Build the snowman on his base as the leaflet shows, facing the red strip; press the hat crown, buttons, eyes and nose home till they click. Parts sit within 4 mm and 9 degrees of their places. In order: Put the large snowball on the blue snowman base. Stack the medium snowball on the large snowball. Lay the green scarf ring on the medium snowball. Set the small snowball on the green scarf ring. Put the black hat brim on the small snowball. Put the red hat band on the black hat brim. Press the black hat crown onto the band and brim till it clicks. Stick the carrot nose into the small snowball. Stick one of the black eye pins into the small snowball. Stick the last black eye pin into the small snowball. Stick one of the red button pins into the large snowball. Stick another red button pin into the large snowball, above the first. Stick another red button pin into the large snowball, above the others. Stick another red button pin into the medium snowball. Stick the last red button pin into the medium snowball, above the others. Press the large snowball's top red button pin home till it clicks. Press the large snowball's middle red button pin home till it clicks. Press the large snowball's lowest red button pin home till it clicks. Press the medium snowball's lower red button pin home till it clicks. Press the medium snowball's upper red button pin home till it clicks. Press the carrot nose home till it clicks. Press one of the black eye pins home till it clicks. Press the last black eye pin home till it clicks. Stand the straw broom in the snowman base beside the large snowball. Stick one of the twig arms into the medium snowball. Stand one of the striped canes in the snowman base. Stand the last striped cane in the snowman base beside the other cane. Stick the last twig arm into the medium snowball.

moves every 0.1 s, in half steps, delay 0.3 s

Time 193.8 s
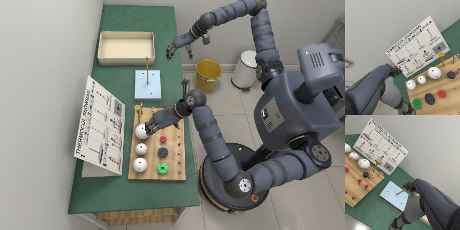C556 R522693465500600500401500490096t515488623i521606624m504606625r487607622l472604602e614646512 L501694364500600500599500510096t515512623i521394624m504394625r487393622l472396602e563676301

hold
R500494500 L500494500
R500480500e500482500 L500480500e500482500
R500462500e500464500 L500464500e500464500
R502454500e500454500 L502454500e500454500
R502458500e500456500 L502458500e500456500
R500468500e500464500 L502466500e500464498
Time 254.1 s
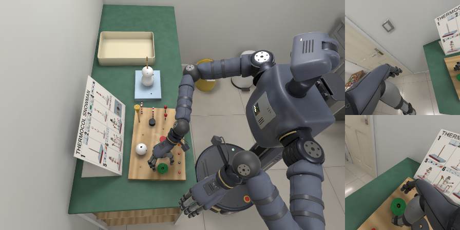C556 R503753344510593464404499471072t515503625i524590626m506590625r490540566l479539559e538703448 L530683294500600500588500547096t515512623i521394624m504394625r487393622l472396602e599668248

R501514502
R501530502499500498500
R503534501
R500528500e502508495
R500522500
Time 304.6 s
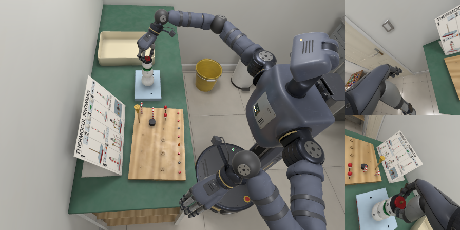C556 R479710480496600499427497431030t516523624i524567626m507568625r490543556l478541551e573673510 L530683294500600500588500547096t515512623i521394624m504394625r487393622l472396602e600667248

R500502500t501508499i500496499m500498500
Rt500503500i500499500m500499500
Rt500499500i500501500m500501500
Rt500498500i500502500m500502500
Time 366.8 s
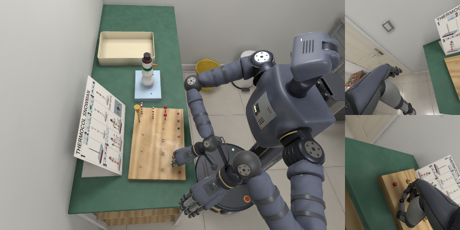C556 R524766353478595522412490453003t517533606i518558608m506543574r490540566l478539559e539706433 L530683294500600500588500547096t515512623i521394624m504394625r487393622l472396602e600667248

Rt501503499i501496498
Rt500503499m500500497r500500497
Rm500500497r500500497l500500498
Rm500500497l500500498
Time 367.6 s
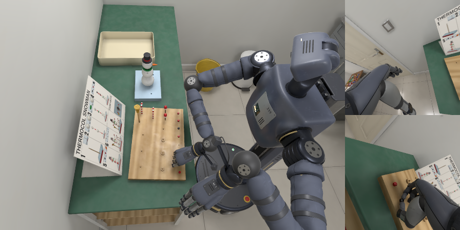C556 R524766353478595522412490453000t517534605i519557608m507543568r491540561l479540555e539706433 L530683294500600500588500547096t515512623i521394624m504394625r487393622l472396602e600667248

R498474501e494486502
R483470500r500502499e493482505
R465464503498502501500e490476513
R450452520491510504500e489474532
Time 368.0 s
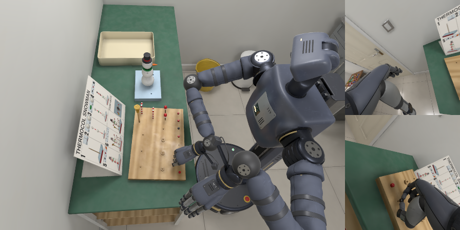C556 R524763353478595522412490453001t517534606i519557608m506544565r490541558l478541553e538704433 L530684294500600500588500547096t515512623i521394624m504394625r487393622l472396602e600667248

R444442537482518509500e490476551
R448442553477522513500
R460450561473524513500
R470458566473526513500
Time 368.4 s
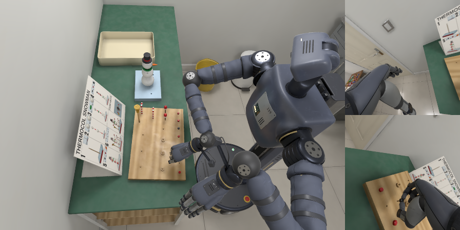C556 R517755355477595520411488456001t517534606i519557608m507544565r490542557l478541552e536700436 L530684294500600500588500547096t515512623i521394624m504394625r487393622l472396602e600667248

R476464563473526513500
R480470562475526514500e514502561
R482472563475526514500e515500559
R486474562475526514500e518506555
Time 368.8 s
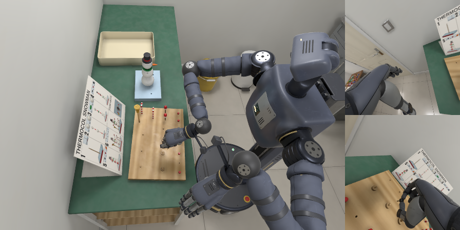C556 R508744367470595506407473475001t517534606i519557608m507544565r490542557l478541552e536698450 L530683294500600500588500547096t515512623i521394624m504394625r487393622l472396602e600667248

R488478563473526513500e523512551
R490480560473526513500e524512549
R491480559475526512500e525512546
R493482559475526512500e524510544
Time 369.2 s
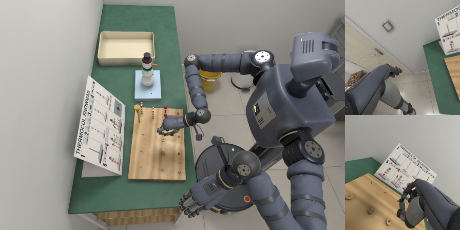C556 R504738380461592495408461500001t517534606i519557608m507544565r490542557l478541552e540699463 L530684294500600500588500547096t515512623i521394624m504394625r487393622l472396602e600667248

R493482559474526515500e524510540
R495486558474526515500e526512537
R494486556475526512500
R495486558475526512500
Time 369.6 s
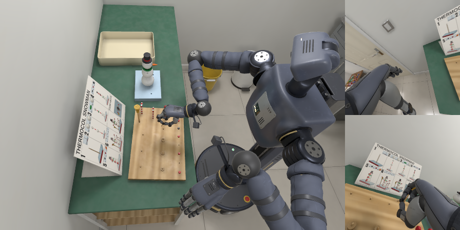C556 R501733392451586485414455525001t517534606i519557608m507544565r490542557l478541552e545701474 L530683294500600500588500547096t515512623i521394624m504394625r487393622l472396602e600667248

R495486558474526515500
R495488558474526515500
R496488555475526512500e524504527
R497488557475528512500e520500524
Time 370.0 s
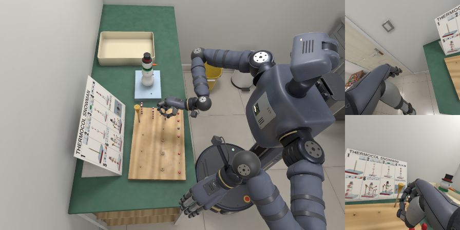C556 R500729404439577480426455549001t517534606i519557608m507544565r490542557l478541552e551704482 L530683294500600500588500547096t515512623i521394624m504394625r487393622l472396602e600667248

R497488557473526513500
R498490559473526513500
R496488560474526515500
R496490560475526514500
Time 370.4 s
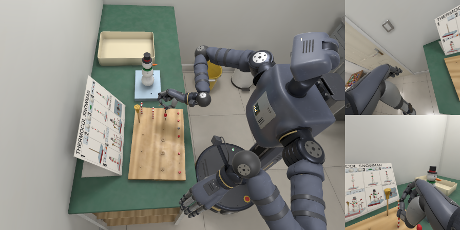C556 R498726416428566479442460571001t517534606i519557608m507544565r490542557l478541552e556705488 L530683294500600500588500547096t515512623i521394624m504394625r487393622l472396602e600667248

R498490561475526512500e534516521
R497490564473526513500e542528520
R498490565473526513500e545532516
R497490568475526514500e545530515
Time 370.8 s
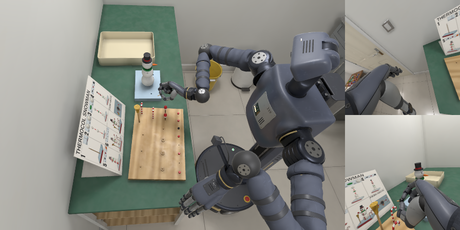C556 R497724429418554481461470587001t517534606i519557608m507544565r490542557l478541552e562707493 L530683294500600500588500547096t515512623i521394624m504394625r487393622l472396602e600667248

R496490571475526514500e546528514
R496492577473528513500e548524513
R496492581473526513500e550522512 Le496504501
R493492589477524513500e553522515
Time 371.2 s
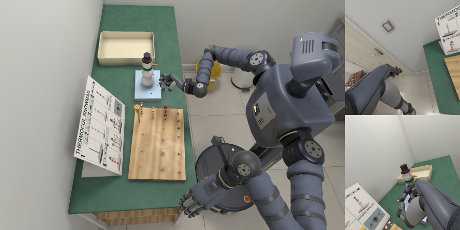C556 R496721443411543488480486597001t517534606i519557608m507544565r490542557l478541552e572712498 L530683294500600500588500547096t515512623i521394624m504394625r487393622l472396602e600667248

R492494598480522510500e558520516
R488498604488514507500e564510520
R486502600495506504500e564504520
R484508578e548508511
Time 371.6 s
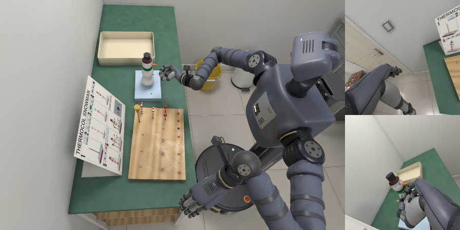C556 R495719461406533498499504600001t517534606i519557608m507544565r490542557l478541552e583717501 L530684294500600500588500547096t515512623i521394624m504394625r487393622l472396602e599668248

R483512550e528514500
R490508523e513512495
hold
R500500500
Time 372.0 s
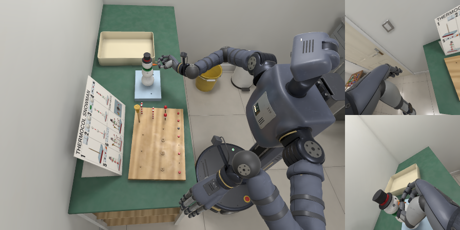C556 R492719481405530502505510599001t517534606i519557608m507544565r490542557l478541552e595719505 L530683294500600500588500547096t515512623i521394624m504394625r487393622l472396602e599668248

hold
hold
hold
R499500498499498498500e504504499
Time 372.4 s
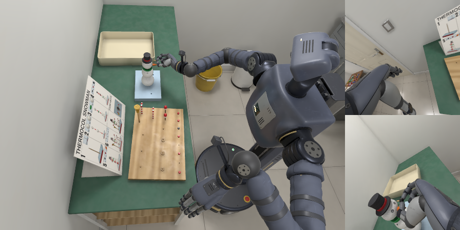C556 R491720484405530502505510599001t517534606i519557608m507544565r490542557l478541552e597720504 L530683294500600500588500547096t515512623i521394624m504394625r487393622l472396602e599668248

R499500496499494498500e507506497
R499498498501492497500e509508496
R497498499501494497500
R497500499501494497500e507506497
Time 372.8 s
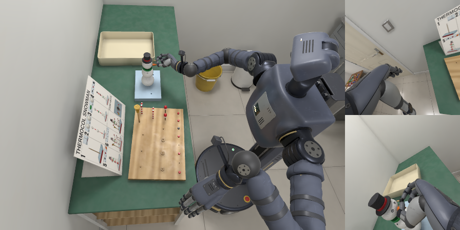C556 R490720484405531501504510599001t517534606i519557608m507544565r490542557l478541552e597721504 L530683294500600500588500547096t515512623i521394624m504394625r487393622l472396602e599667248

R497498499499492498500e509508496
R499500498499492498500e511508496
R498500501501494497500e507506497
R498498501501494497500e504500500
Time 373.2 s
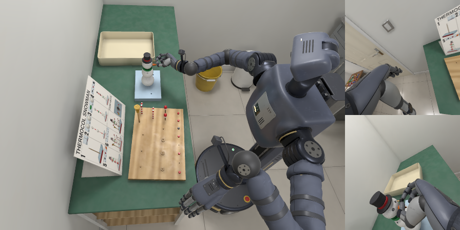C556 R490720484406533497500509600001t517534606i519557608m507544565r490542557l478541552e599722503 L530683294500600500588500547096t515512623i521394624m504394625r487393622l472396602e599668248

R498500501499494498500
R496500500499494498500
R496500500501494497500
R494500500
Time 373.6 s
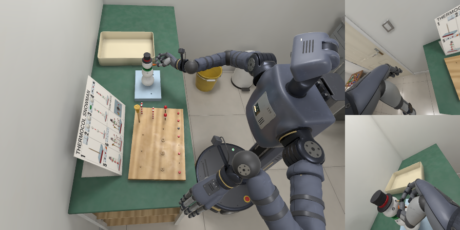C556 R489720483406534492495510599001t517534606i519557608m507544565r490542557l478541552e600723503 L530684294500600500588500547096t515512623i521394624m504394625r487393622l472396602e599668248

R493504503500498500500
R493502503500496500500
R495500504500492500500
R496500506500488500500
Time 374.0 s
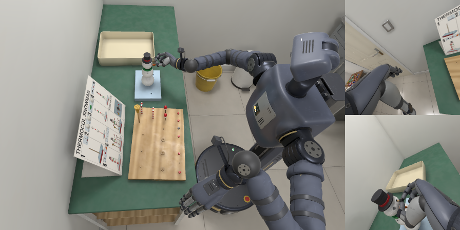C556 R488720483407535489492509599001t517534606i519557608m507544565r490542557l478541552e601722504 L530683294500600500588500547096t515512623i521394624m504394625r487393622l472396602e599668248

R496500506500486500500e516490509
R495500504500486500500e517498504
R495500504500486500500
R495500504500486500500e514490507
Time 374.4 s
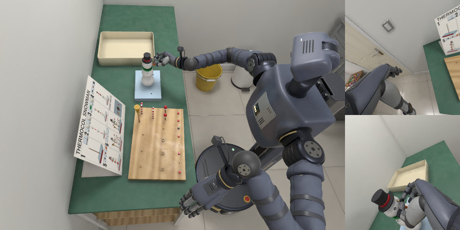C556 R487721484408535483485509598001t517535605i519557608m507544565r490542557l478541552e602720506 L530683294500600500588500547096t515512623i521394624m504394625r487393622l472396602e599668248

R495500504500488500500
R494500502500490500500
R494500502500490500500
hold
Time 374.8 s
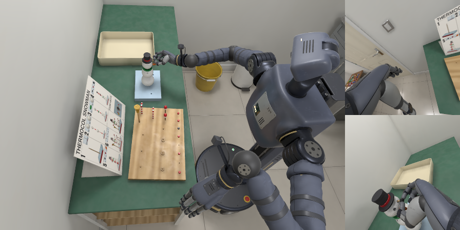C556 R487721485410535473475509596001t517535605i519557608m507544565r490542557l478541552e606718507 L530683294500600500588500547096t515512623i521394624m504394625r487393622l472396602e599668248

R496500500
hold
hold
hold
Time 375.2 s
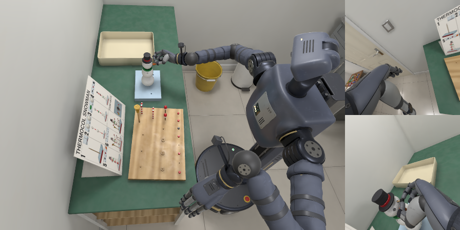C556 R486721485412535468470510595001t517535605i519557608m507544565r490542557l478541552e608716509 L530683294500600500588500547096t515512623i521394624m504394625r487393622l472396602e599668248

R503500501
R510500503
R514500503
R514500503
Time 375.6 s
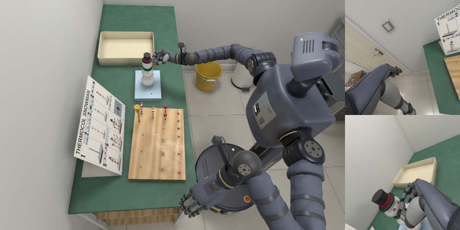C556 R486721485412535468470509595001t517535605i519557608m507544565r490542557l478541552e608716509 L530683294500600500588500547096t515512623i521394624m504394625r487393622l472396602e599668248

R510500503
hold
hold
hold
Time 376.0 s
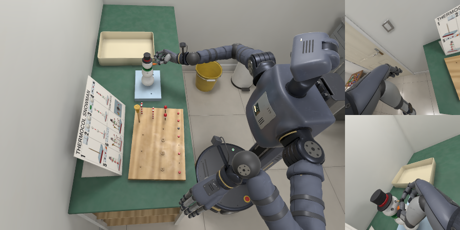C556 R489721486412535468470509595001t517535605i519557608m507544565r490542557l478541552e610715509 L530683294500600500588500547096t515512623i521394624m504394625r487393622l472396602e600668248

hold
hold
R500500500500502500500
R499500498500506500500e493502499
R499500496500508500500
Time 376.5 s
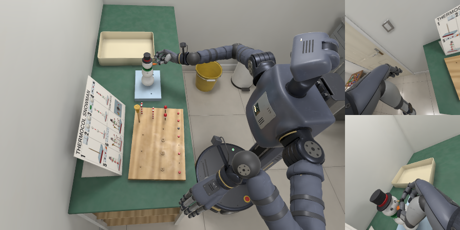C556 R489721486412535469470509595001t517535605i519557608m507544565r490542557l478541552e611716509 L530683294500600500588500547096t515512623i521394624m504394625r487393622l472396602e599668248

R499500496500508500500
R499502498500508500500
R501500497500508500500
R499500498500508500500
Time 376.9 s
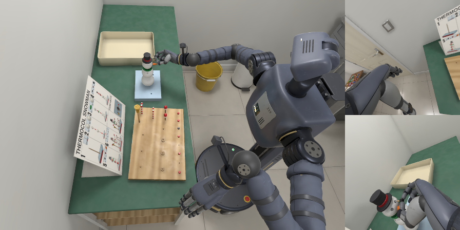C556 R489721486411535472474509596001t517535605i519557608m507544565r490542557l478541552e610716509 L530683294500600500588500547096t515512623i521394624m504394625r487393622l472396602e599667248

R499500496498508501500
R499502496498508501500
R499500498501508502500
R499500498500508500500
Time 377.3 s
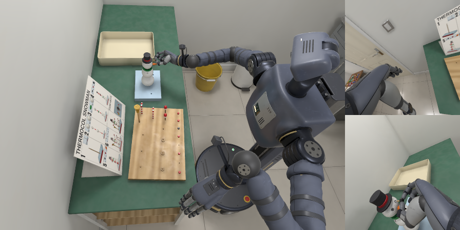C556 R489721485409535477480510597001t517535605i519557608m507544565r490542557l478541552e608719507 L530683294500600500588500547096t515512623i521394624m504394625r487393622l472396602e599667248

R497500499500508500500
R495500498500506500500
R493500499
R491500499500502500500
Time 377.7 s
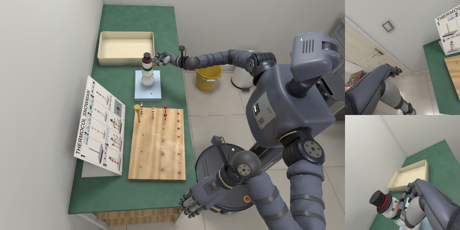C556 R488721485408534483485510598001t517535605i519557608m507544565r490542557l478541552e605722504 L530683294500600500588500547096t515512623i521394624m504394625r487393622l472396602e599667248

R490500497
Rt501502499
hold
hold
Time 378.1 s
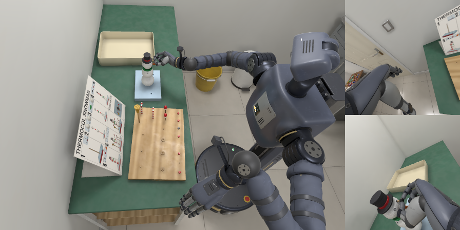C556 R487721485407534485488510599001t517535605i519557608m507544565r490542557l478541552e603724502 L530683294500600500588500547096t515512623i521394624m504394625r487393622l472396602e599667248

hold
hold
R504500500
R509500501
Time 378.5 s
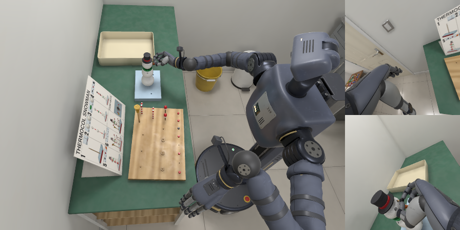C556 R487721485407534485488510599001t518535605i519557608m507544565r490542557l478541552e602725502 L530683294500600500588500547096t515512623i521394624m504394625r487393622l472396602e599667248

R507500501e507492508
hold
hold
hold
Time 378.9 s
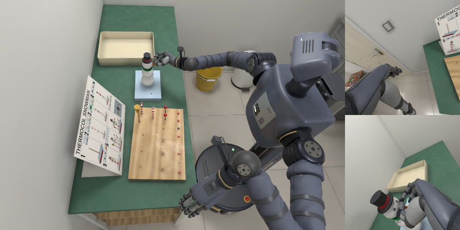C556 R488721485407534485488510599001t518535606i519557608m507544565r490542557l478541552e603724502 L530683294500600500588500547096t515512623i521394624m504394625r487393622l472396602e599667248

R498502501
R498504501
R496502501
R496500500
R495500498
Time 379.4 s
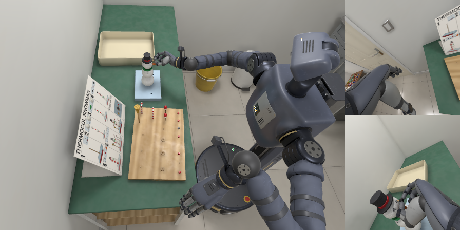C556 R488721485407534485488510599001t518535606i519557608m507544565r490542557l478541552e603723503 L530683294500600500588500547096t515512623i521394624m504394625r487393622l472396602e600667248

R495500498
R496500500
hold
hold
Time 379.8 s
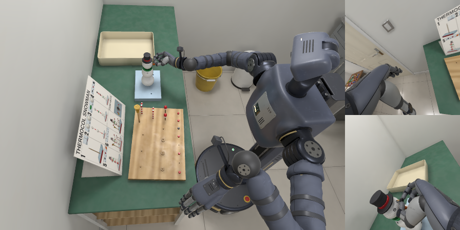C556 R487721485407534485488510599001t518535606i519557608m507544565r490542557l478541552e603724502 L530683294500600500588500547096t515512623i521394624m504394625r487393622l472396602e599667248

hold
hold
R507500501
R516500502
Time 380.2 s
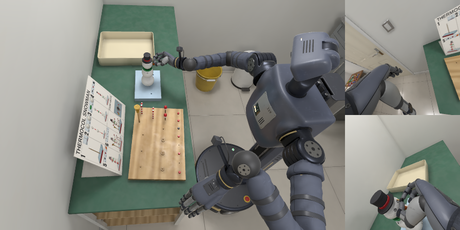C556 R486721485407534485488510599001t518535606i519557608m507544565r490542557l478541552e602724502 L530683294500600500588500547096t515512623i521394624m504394625r487393622l472396602e599667248

R519500503
R517500504
R510500503
R504500500
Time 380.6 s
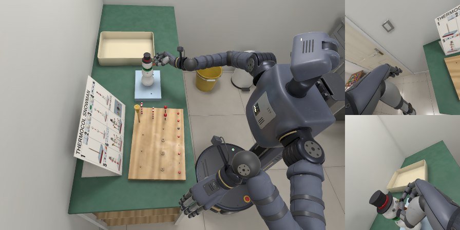C556 R488721485407534485488510599001t518535606i519557608m507544565r490542557l478541552e604724503 L530684294500600500588500547096t515512623i521394624m504394625r487393622l472396602e600667248

hold
hold
hold
R497498497502498499500
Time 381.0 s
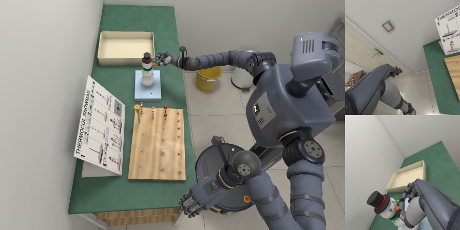C556 R490721486407534485488510599001t518535606i519557608m507544565r490542557l478541552e606723503 L530683294500600500588500547096t515512623i521394624m504394625r487393622l472396602e600667248

R496498495501496497500
R496500495500494496500
R496500495500494496500
R494498496e492490507
R492498497
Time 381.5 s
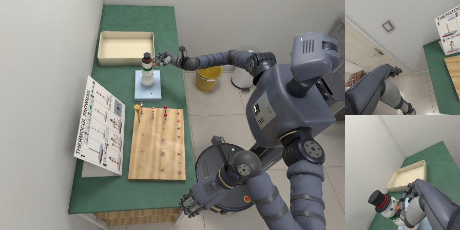C556 R490721485408536484486510599001t518535606i519557608m507544565r490542557l478541552e606723504 L530683294500600500588500547096t515512623i521394624m504394625r487393622l472396602e599667248

hold
hold
hold
hold
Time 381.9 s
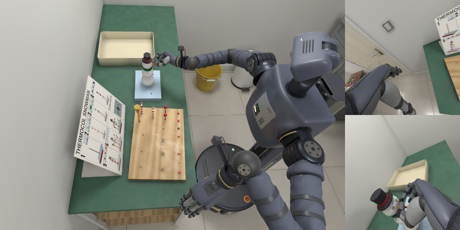C556 R488721484409537482484510598001t518535606i519557608m507544565r490542557l478541552e604721505 L530683294500600500588500547096t515512623i521394624m504394625r487393622l472396602e599668248

hold
R500500500499500498500
R500500500497500499500
hold
R500500500496500500500
hold
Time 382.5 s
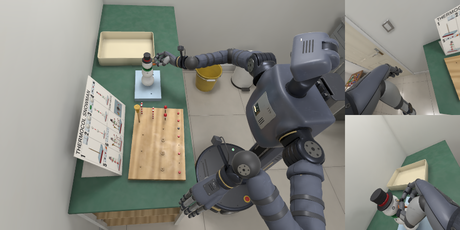C556 R488721484409538482484510598001t518535606i519557608m507544565r490542557l478541552e604721505 L530683294500600500588500547096t515512623i521394624m504394625r487393622l472396602e599668248

R500500500497500499500
R500500500497500499500
R500500500496500500500
hold
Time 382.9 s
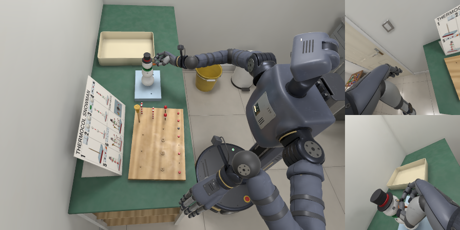C556 R488721484409537481484513598001t518535606i519557608m507544565r490542557l478541552e604721505 L530683294500600500588500547096t515512623i521394624m504394625r487393622l472396602e599668248

R502500499497500499500
R502500499497500499500
R500500500496500500500
hold
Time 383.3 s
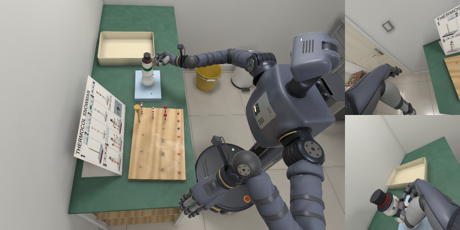C556 R488721484409537480484515598001t518535606i519557608m507544565r490542557l478541552e604722505 L530683294500600500588500547096t515512623i521394624m504394625r487393622l472396602e599668248

R500500500498500501500
R500500500498500501500
R500500500496500500500
hold
